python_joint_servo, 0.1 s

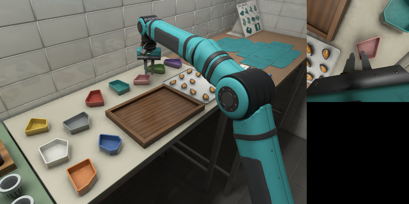R joints 8 28 61 0 90 31, 924 -128 62, 0 0 -100, 64 77 0, 20. Camera 146 433 539, 66 -50 -57, -60 -80 0
arm.servo_j([0.148, 0.493, 1.070, 0.001, 1.576, 0.547])
arm.gripper.move(0.020)

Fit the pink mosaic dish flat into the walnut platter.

arm.servo_j([0.147, 0.493, 1.075, 0.002, 1.573, 0.552])
